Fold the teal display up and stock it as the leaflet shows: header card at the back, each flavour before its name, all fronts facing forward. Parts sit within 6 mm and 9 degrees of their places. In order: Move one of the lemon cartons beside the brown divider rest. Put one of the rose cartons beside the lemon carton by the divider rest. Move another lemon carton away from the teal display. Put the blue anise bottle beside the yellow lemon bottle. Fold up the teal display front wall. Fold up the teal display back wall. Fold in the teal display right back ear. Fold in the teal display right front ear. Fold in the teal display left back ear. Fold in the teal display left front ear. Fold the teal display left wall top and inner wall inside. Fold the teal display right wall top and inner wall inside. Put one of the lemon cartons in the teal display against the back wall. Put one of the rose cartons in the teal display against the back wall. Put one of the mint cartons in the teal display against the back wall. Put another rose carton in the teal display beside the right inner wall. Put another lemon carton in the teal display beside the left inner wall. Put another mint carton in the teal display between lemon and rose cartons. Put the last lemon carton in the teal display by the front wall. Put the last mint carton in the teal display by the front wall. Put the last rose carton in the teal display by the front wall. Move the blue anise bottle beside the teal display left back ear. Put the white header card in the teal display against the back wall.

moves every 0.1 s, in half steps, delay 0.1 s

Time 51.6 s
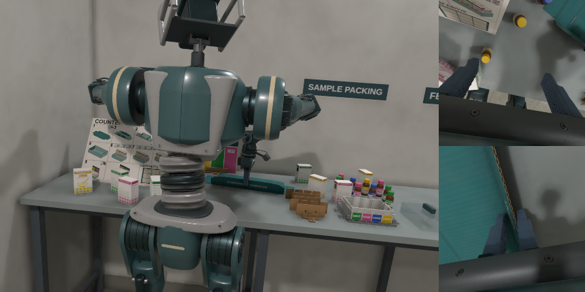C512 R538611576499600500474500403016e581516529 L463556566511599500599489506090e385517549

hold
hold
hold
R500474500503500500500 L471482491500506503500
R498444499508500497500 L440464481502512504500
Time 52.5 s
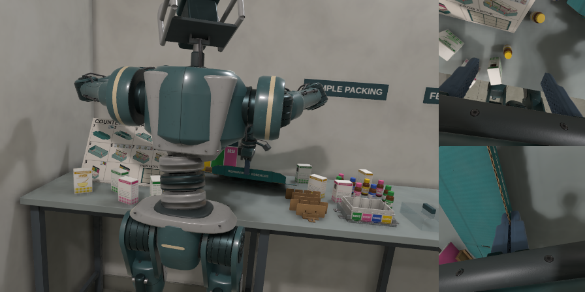C512 R537595575505598518474519405001e586503524 L446547561506600500600494495090e374513541

R496382489551500486500 L410446470501518508500
R497402492543500490500 L426456476499516507500
R497442497526500494500 L458474485
R500480500 L485490495
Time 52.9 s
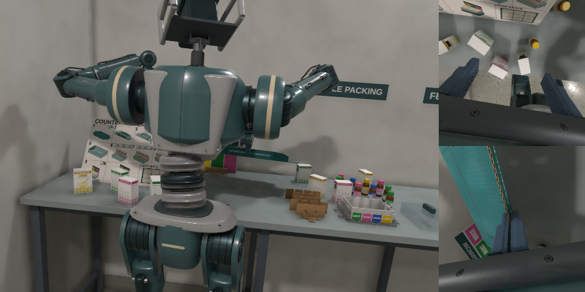C512 R537570572513583553478555419001e590489517 L428535554501600500598499482090e363510528

hold
hold
L500502500502500501500
hold
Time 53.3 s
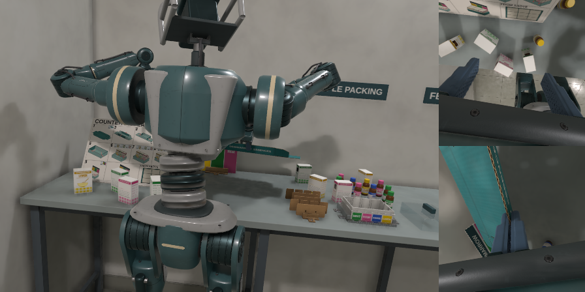C512 R537568572514581557479559422001e590488516 L426534554500600500598500481090e362510527

hold
L500500500
hold
hold
B499498502
